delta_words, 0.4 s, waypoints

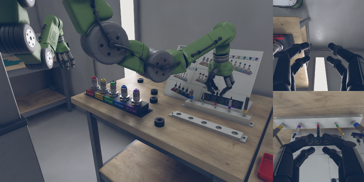R 353 313 738, 17 97 19, -75 0 66, 17, tips 18 -17 146, 18 17 146, -18 17 147, -18 -17 147. L -438 265 1089, 9 99 10, -75 0 67, 42, tips 18 29 146, 18 -29 146, -18 -29 147, -18 29 147. Base. Camera 425, -1 38 93, 100 4 0

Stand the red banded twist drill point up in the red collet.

R right 1 down 17 away 1 tipaway 0 close 8t500504500i500496500m500494500r500506500 L right 0 open 1t500500500i500500500m500500500r500500500 B500500500
